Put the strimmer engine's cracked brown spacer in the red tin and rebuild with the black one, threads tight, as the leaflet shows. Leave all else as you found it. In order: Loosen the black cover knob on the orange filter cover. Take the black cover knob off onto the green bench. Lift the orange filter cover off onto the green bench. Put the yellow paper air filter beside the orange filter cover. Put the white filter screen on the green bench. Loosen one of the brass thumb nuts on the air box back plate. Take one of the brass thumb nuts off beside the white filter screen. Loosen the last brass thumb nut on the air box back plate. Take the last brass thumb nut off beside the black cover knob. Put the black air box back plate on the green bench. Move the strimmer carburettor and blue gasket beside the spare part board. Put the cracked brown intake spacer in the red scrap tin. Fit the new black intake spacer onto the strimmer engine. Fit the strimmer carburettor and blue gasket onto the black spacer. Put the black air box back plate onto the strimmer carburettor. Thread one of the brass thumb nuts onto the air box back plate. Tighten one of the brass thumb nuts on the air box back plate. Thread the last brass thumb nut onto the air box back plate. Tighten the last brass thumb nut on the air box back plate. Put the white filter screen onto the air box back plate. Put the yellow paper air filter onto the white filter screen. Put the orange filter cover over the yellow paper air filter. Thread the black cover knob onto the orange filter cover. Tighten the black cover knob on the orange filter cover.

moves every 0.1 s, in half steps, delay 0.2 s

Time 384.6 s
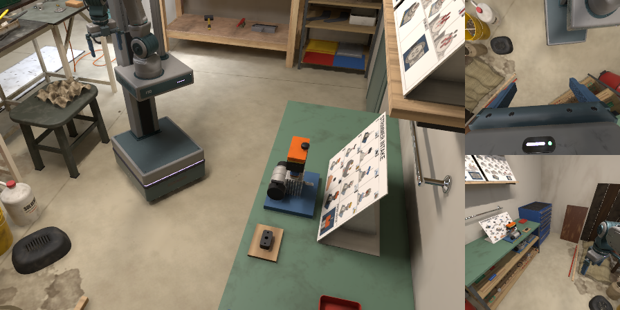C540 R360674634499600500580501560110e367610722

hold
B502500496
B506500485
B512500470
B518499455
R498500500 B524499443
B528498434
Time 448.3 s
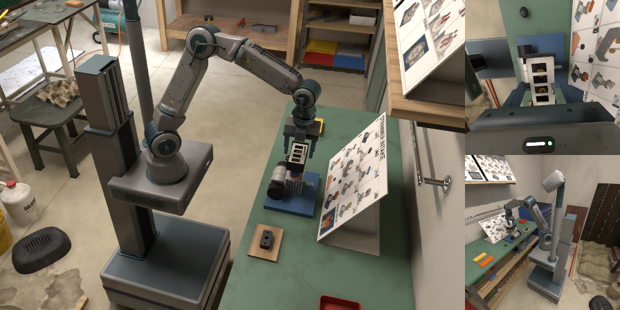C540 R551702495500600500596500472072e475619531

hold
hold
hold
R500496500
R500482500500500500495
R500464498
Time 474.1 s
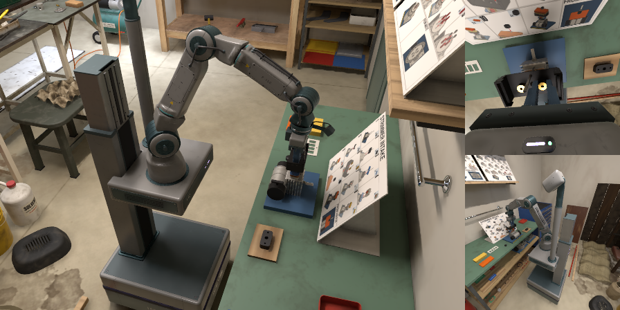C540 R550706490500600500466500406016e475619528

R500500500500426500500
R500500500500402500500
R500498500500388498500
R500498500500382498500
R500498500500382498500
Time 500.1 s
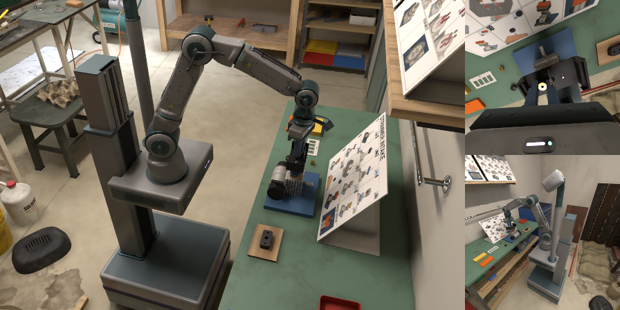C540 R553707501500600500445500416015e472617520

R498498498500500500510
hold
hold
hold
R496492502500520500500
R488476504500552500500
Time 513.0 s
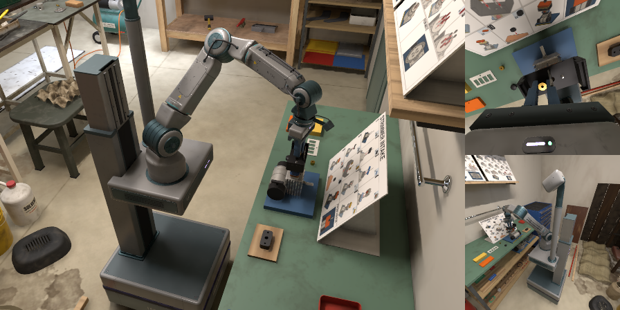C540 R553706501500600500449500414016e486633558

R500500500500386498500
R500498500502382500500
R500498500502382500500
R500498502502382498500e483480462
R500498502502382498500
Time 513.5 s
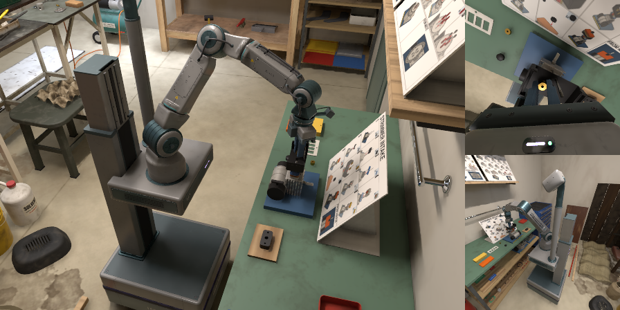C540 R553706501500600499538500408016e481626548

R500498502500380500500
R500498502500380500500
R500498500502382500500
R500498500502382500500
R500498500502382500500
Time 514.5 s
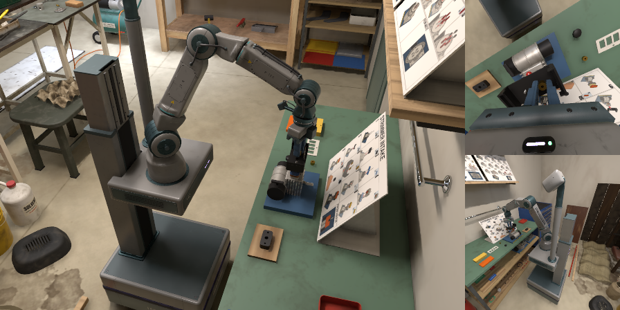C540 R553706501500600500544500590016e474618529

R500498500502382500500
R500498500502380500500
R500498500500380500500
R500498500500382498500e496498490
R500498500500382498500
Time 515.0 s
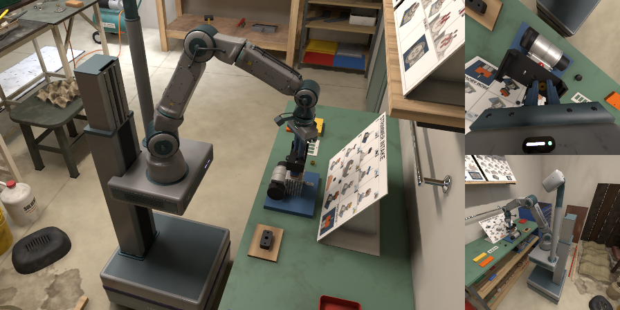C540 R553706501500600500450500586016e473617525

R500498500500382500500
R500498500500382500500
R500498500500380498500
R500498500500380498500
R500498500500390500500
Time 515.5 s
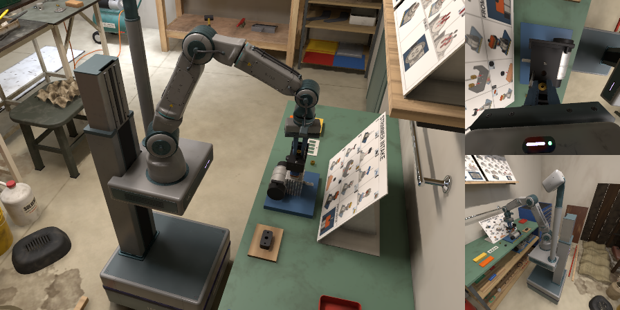C540 R553706501500600500401500485016e472617520

R500498500500404500500
R500498500502430500500
R500498500502466500500
hold
hold
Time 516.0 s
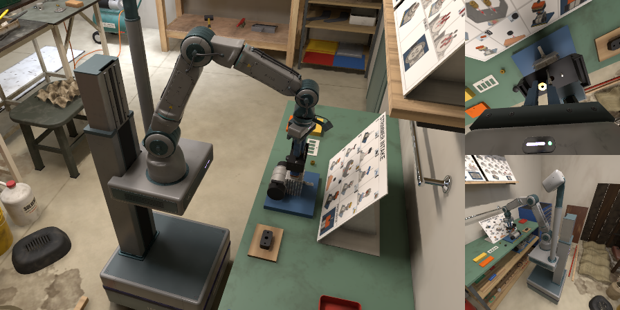C540 R553706501500600500442500418016e471617517

hold
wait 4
R502496500500500500510
R502496500500500500509
R500498500
R498502500
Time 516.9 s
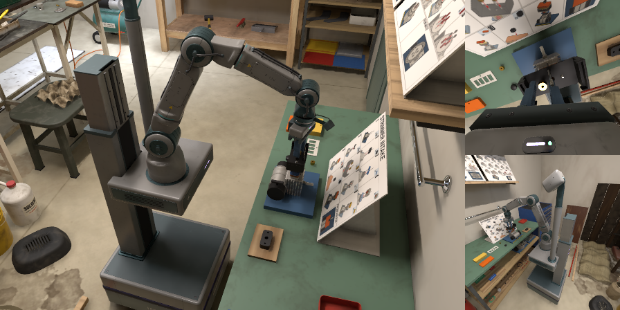C540 R553706501500600500445500416026e472617517

R494492502500518500500
R488476504500550500500
R486472504500582500500
R492486502500604500500
R498498500500616500500e500500520
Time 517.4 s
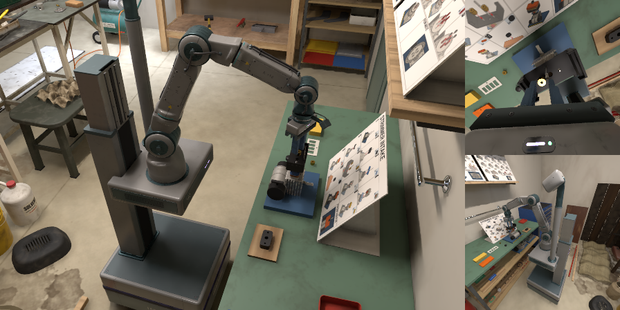C540 R551703501500600500427500432025e470616518

R500500500500618502500
R500500502500618502500
R500500500500620502500
R500500500500620500500
R500500500500618500500
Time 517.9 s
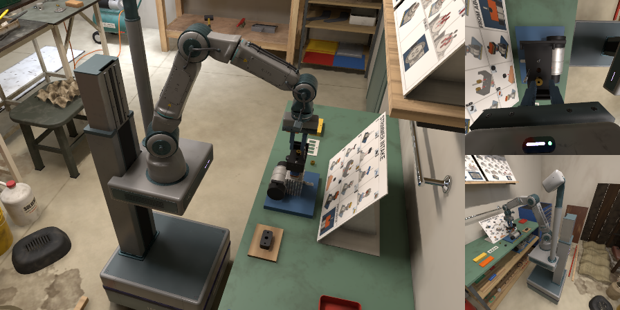C540 R551702501500600500405500530025e469616522

R500500500500618502500
R500500500500618502500
R500500500500618502500e506502520
R498500500500620500500
R500500500500620500500
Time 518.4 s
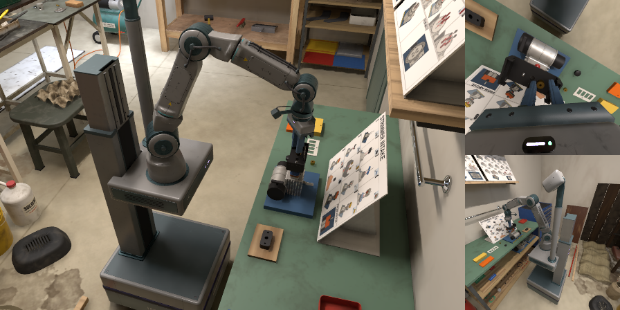C540 R551702502500600500483500598025e470616525

R500500500500618502500
R500500500500618502500
R500500500500618500500
R500500500500620500500e508506526
R500500500500620502500
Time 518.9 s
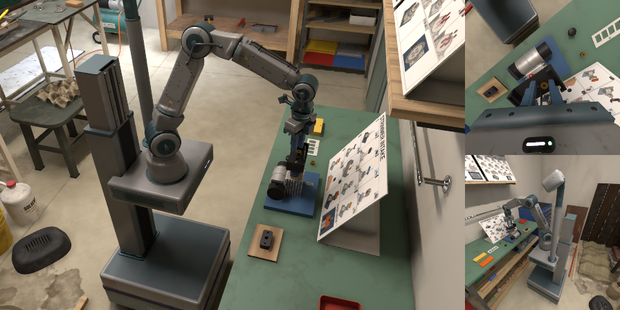C540 R551702502500600500579500561025e471617529

R500500500500618502500
R500500498500618500500
R500500498500618500500
R500502502500618502500e511514534
R500502500500618502500
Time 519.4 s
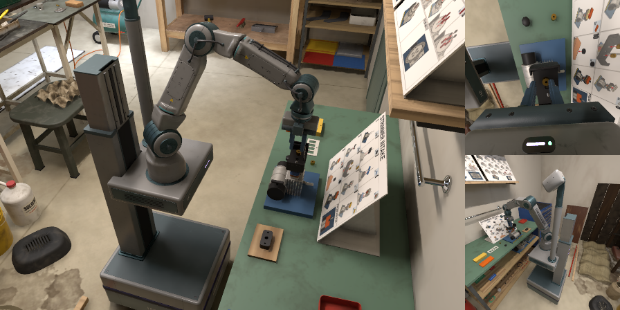C540 R551702501500600500585500448025e473619537

R500500500498620500500
R500498500500620500500
R500500500500618502500e521522544
R504510498500610502500
R512524496500596502500e547550559
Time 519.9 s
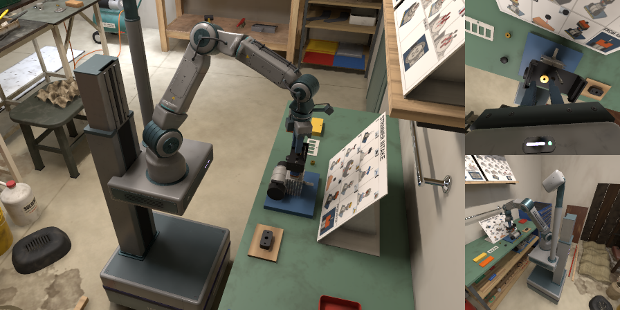C540 R551701502500600500504500400025e476622545

R512526494500568500500e549558557
R510516498498532500500
R500502500500508500500
R498498498
hold
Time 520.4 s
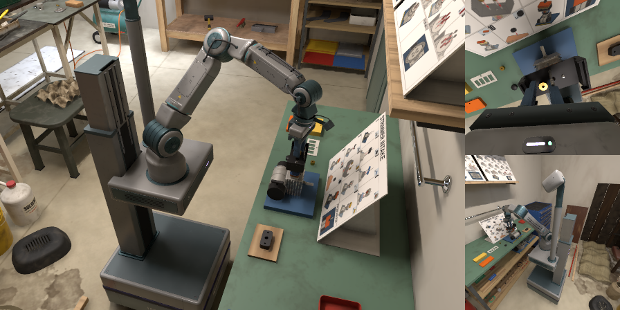C540 R553706501500600500445500416025e486633557

hold
hold
hold
R500502500
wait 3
R500500500500500500487
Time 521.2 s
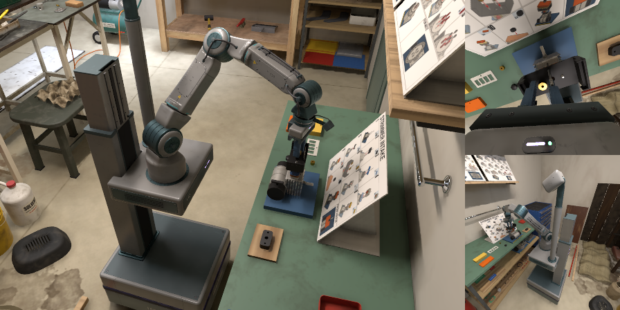C540 R553706501500600500445500416025e486633557

hold
hold
hold
R500498500500482500495
R500498500500452500500
R500498500500422498500
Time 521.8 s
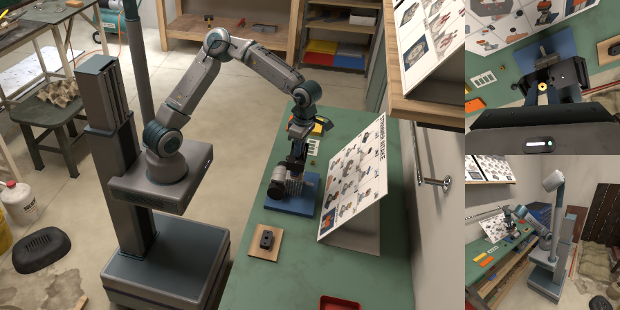C540 R553706501500600500446500416016e485632556

R500498500500400498500
R500498500500388498500
R500498500502386500500
R500498502502386500500
R500498502502384498500e485480466
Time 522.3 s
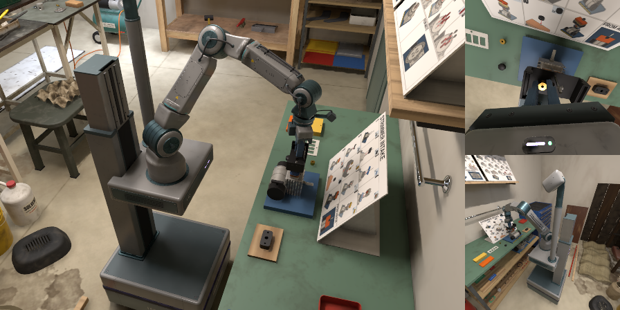C540 R553706501500600500515500401016e481627549

R500498502502384498500
R500498502502386498500
R500498502502386500500
R500498502500386500500
R500498502500386498500
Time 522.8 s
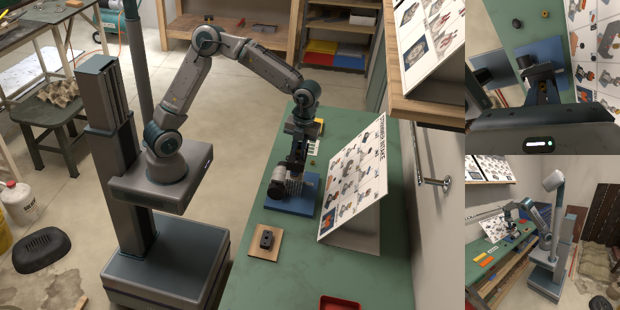C540 R553706501500600500593500464016e477621539

R500498502502384500500
R500498502502384500500
R500498502502386500500
R500498502502386500500e494496484
R500498502502386498500
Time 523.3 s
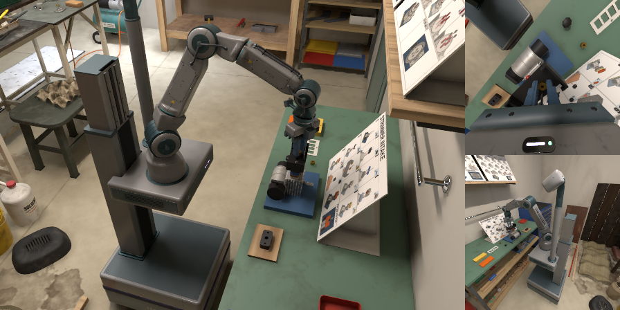C540 R553706501500600500577500564016e475619531

R500498502500384498500
R500498502500384500500
R500498502500386500500
R500498500502386500500
R500498500502386500500
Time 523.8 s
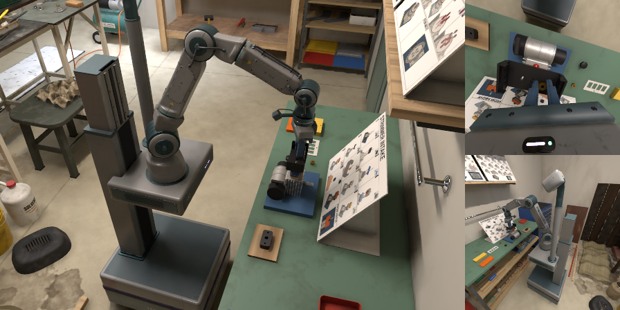C540 R553706501500600499472500596016e473617525

R500498500500384500500
R500498500500384498500
R500498500502386498500e496498492
R500498500502386500500
R500498500500386500500
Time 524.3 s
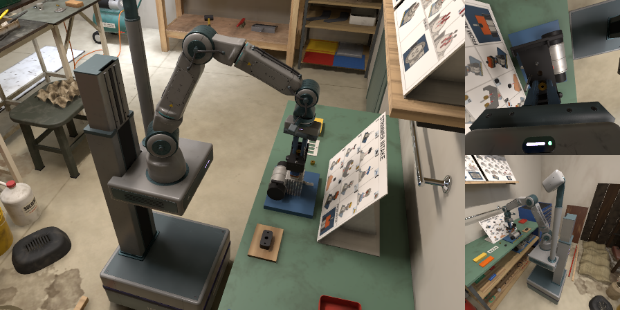C540 R553706501500600500403500523016e472617521

R500498500500384498500
R500498500500384498500
R500496500500392500500
R500492500500406500500
R500490500500434498500
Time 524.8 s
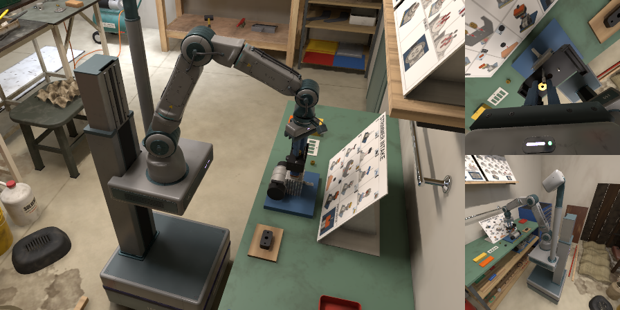C540 R553706501500600500425500434016e472617518

R500496500500470500500
R500500500500492500500
hold
hold
R500484500
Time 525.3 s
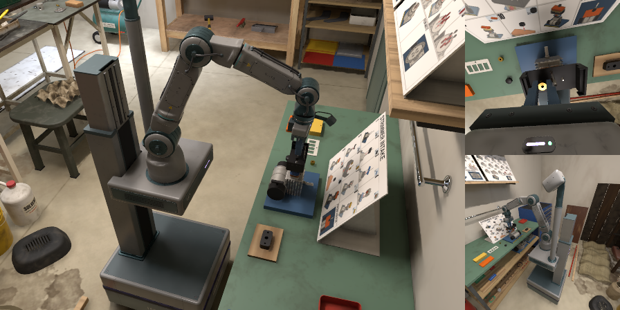C540 R553705501500600500465500406016e471617516

R504466502500502500500
R516448504500508500500
R530438507502518502500
R542430505502540502500
R546432509500560500500
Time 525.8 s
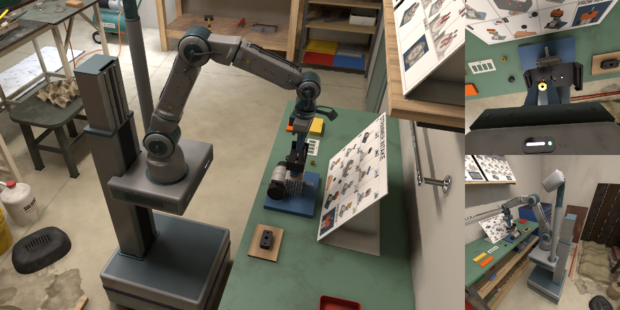C540 R555697502500600500461500408016e471617517

R535454547500576500500
R522482590500586500500
R510512614500590500500e505502550
R506534616500592500500
R504562604500592500500
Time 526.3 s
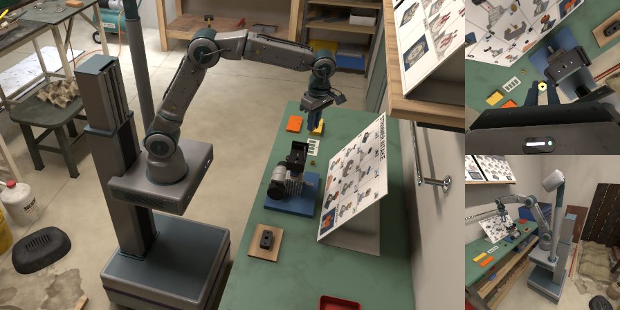C540 R564685514500600500414500449016e476619523

R502584586500592500500
R501604558502592500500
R501616536502592500500
R502622516500590500500
R500622506500586500500e537530539
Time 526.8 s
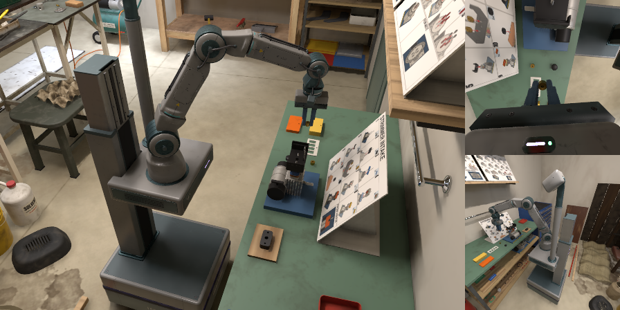C540 R565703536501600500402501522016e479621532

R498614500500580500500
R500604500500568500500
R500592498500544500500
R500578498500520498500
R498554500500508498500
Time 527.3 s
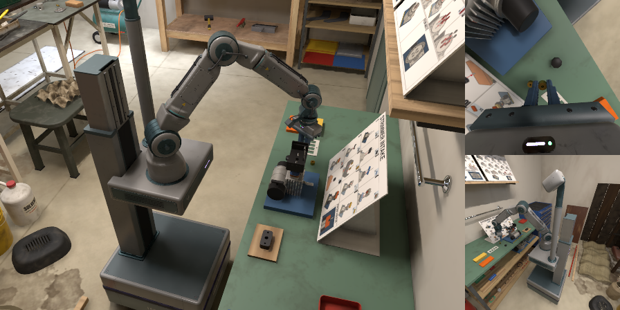C540 R565734538500600500443500582016e489629541

R500532500500502500500
R500514500
hold
hold
R500500500
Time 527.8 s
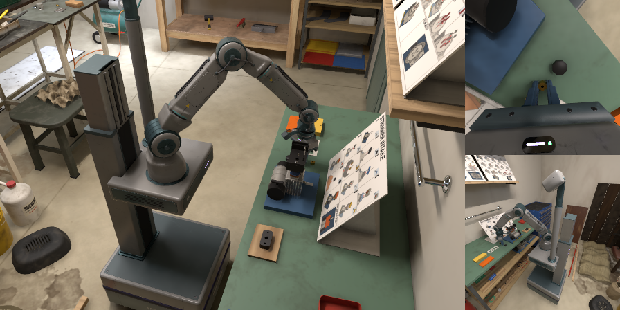C540 R565747538501600500452500588016e495634543

hold
hold
hold
R500500500500500500514
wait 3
R500492500
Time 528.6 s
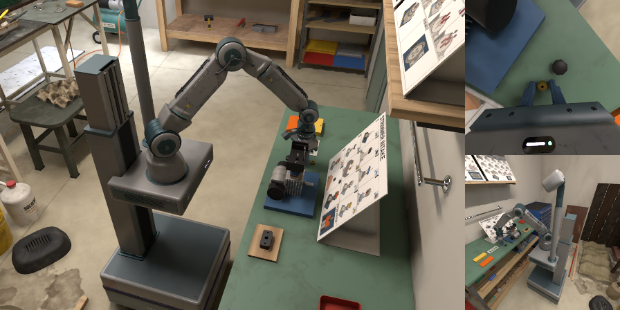C540 R565747538501600500452501588030e495634543

R500474500
R500448500500510500500
R500422500500532500500
R500400500500554500500
R498388500500572500500
R498382498500580502500
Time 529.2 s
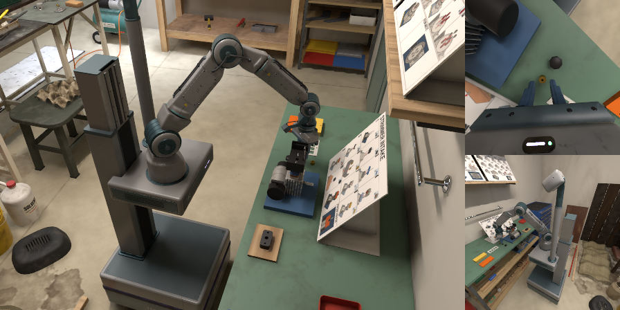C540 R565737538501600500461501592030e490630543

R498382494500584502500
R496384486500586502500e468482507
R491388470500588502500
R485398452500590502500
R477416426500590500500
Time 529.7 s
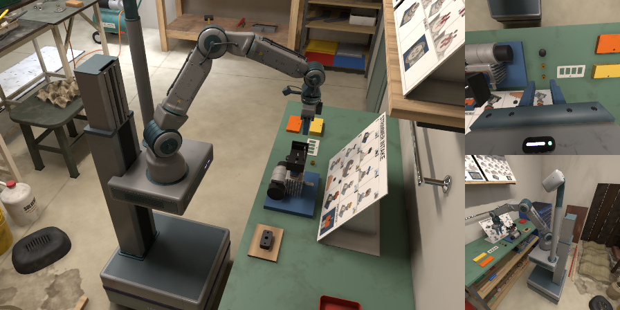C540 R564706537500600499532500595030e479623544

R472438409500590500500
R466462395500590500500
R466480391500586502500
R466492395500580502500e498496486
R472504407500572500500e502500492
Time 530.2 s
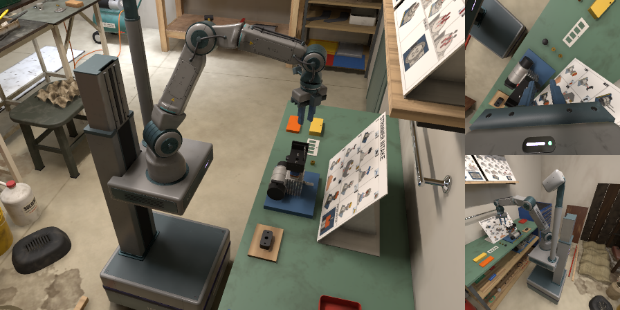C540 R558686517500600500591500540030e472619539

R479516434500562500500
R485522458500548500500
R494522482500532500500
R498518494498518500500
R500510498
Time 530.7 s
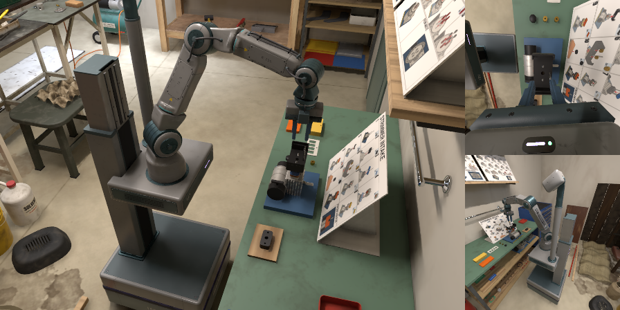C540 R551687496500600500598500480030e473618536

hold
hold
R500500500500500500540
R500500500500500500540
R500500500500500500530
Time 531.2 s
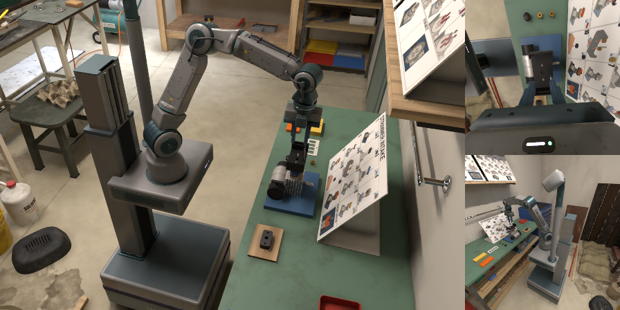C540 R551690495500600500596500472033e473619537

hold
hold
hold
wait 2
R502514500
R502532500502498500500
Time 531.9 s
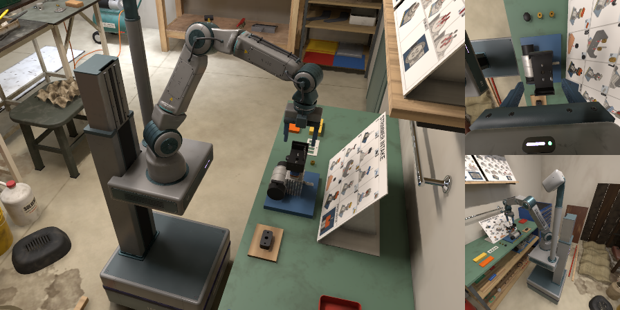C540 R551690495500600500596500472078e473619537

R502550500
R500558498
R500560500
R500554500
R500540500
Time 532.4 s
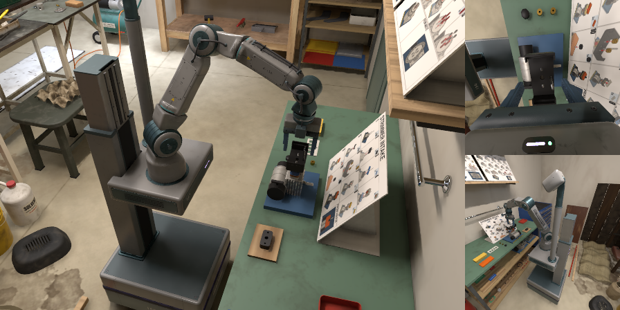C540 R551701495500600501596500473078e476620537

R500524500
R500510500
R498504500
hold
hold
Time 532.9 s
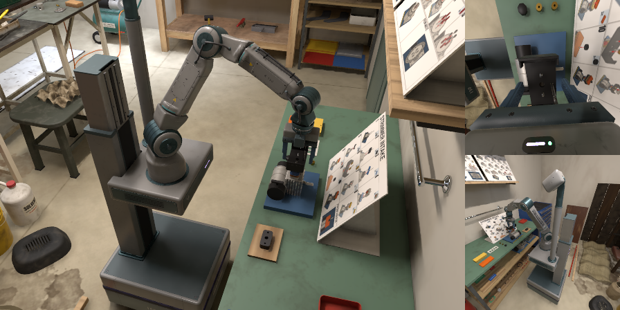C540 R551709495500600500596500473078e479622538

R500498500500500500475
hold
hold
hold
R500496500
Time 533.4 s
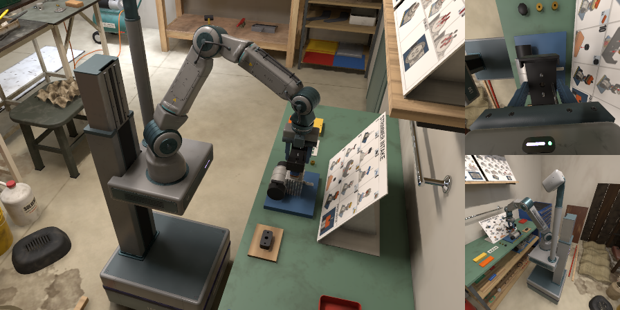C540 R551709495500600501596500473058e479622538

R500482500500500500495
R500464500
R500448500
R500440500
R500436500
R500436502e488494502
